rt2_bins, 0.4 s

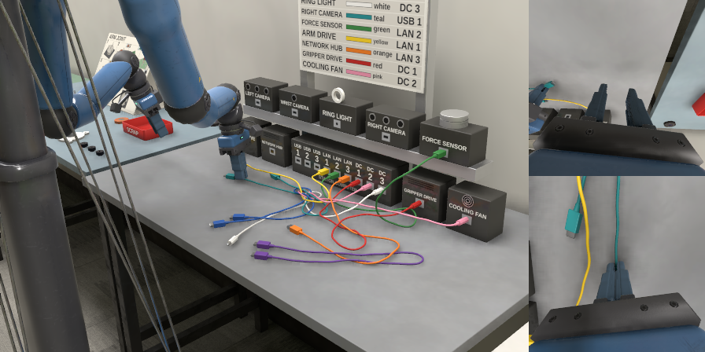R 485 70 18, 5 -13 -99, -93 -38 0, 4. L 391 328 116, 34 -8 -94, 23 97 0, 34. Base. Camera -462 -1209 654, 58 72 -38, 76 -64 -5

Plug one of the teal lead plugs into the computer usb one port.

0 128 128 128 128 128 128 208 128 128 128 128 128 128 162 128 128 128
